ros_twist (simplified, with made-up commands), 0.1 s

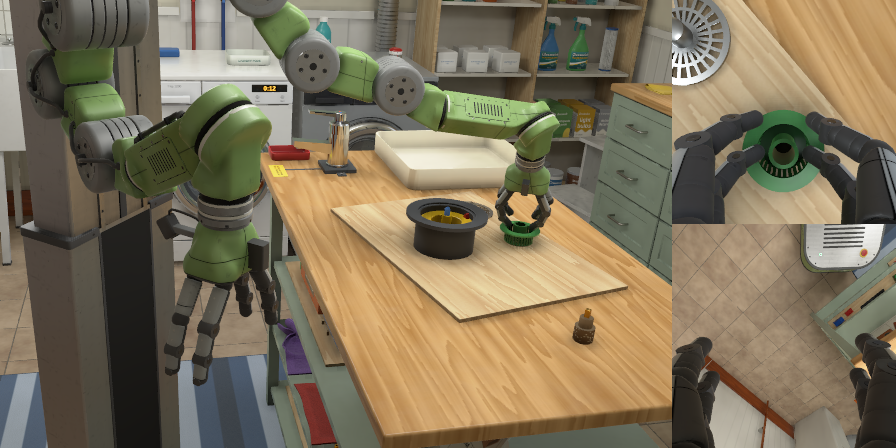R 390 -361 214, -1 1 -100, 0 100 1, 126, tips 18 -74 147, 18 74 147, -18 74 147, -18 -74 147. L 517 611 60, -6 35 -94, 99 17 0, 38, tips 18 27 147, 18 -27 147, -18 -27 147, -18 27 147. Base. Camera 839 -1022 696, -40 83 -39, 89 45 5

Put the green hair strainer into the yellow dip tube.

right_twist: {linear: {x: -0.005, y: -0.002, z: 0.001}, angular: {x: 0.00, y: 0.00, z: 0.00}}
right_gripper: {position: 0.126}
right_thumb: {thumb_x: 0.000, thumb_y: 0.000, thumb_z: 0.000}
right_index: {index_x: 0.000, index_y: 0.000, index_z: 0.000}
right_middle: {middle_x: 0.000, middle_y: 0.000, middle_z: 0.000}
right_ring: {ring_x: 0.000, ring_y: 0.000, ring_z: 0.000}
left_twist: {linear: {x: 0.000, y: 0.000, z: 0.000}, angular: {x: 0.00, y: 0.00, z: 0.00}}
left_gripper: {position: 0.032}
left_thumb: {thumb_x: 0.000, thumb_y: -0.046, thumb_z: 0.000}
left_index: {index_x: 0.000, index_y: 0.049, index_z: 0.000}
left_middle: {middle_x: 0.000, middle_y: 0.072, middle_z: 0.002}
left_ring: {ring_x: 0.000, ring_y: -0.051, ring_z: -0.001}
cmd_vel: {linear: {x: 0.000, y: 0.000}, angular: {z: 0.00}}
